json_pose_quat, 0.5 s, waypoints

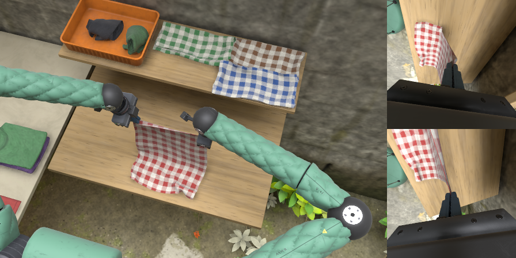R 680 -177 280, 21 -1 -98, 98 0 21, 2. L 678 95 280, 20 -26 -94, 98 0 21, 2. Base. Camera -19 -317 1705, 45 12 -89, 28 -96 1
{"right": {"position": [0.680, -0.177, 0.280], "rotation": [0.079, 0.702, 0.704, 0.074], "gripper": 0.002}, "left": {"position": [0.678, 0.095, 0.280], "rotation": [0.165, 0.709, 0.686, -0.017], "gripper": 0.002}, "base": [0.000, 0.000, 0.000]}

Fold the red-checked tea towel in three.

{"right": {"position": [0.746, -0.175, 0.220], "rotation": [0.131, 0.693, 0.698, 0.126], "gripper": 0.000}, "left": {"position": [0.745, 0.097, 0.220], "rotation": [0.215, 0.707, 0.673, 0.038], "gripper": 0.001}}
